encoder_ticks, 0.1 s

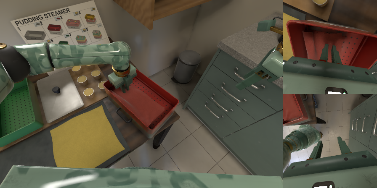R joints 81 75 -64 124 128 -111 40, 404 -316 1040, 11 13 -99, 70 -71 -1, 50. L joints 84 23 -98 88 106 -92 138, 489 92 854, -1 0 -100, 69 -72 -1, 12. Torso joints 328. Base. Head 2 57. Camera 140 2 1351, 55 2 -84, 4 -100 0
2969,2899,1321,3464,3506,785,2506,50,3002,2311,937,3048,3250,1001,3621,12,328,0,0,2048,2071,2695

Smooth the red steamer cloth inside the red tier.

2969,2899,1321,3464,3506,785,2506,50,3001,2297,940,3025,3252,1001,3612,12,328,0,0,2048,2072,2695
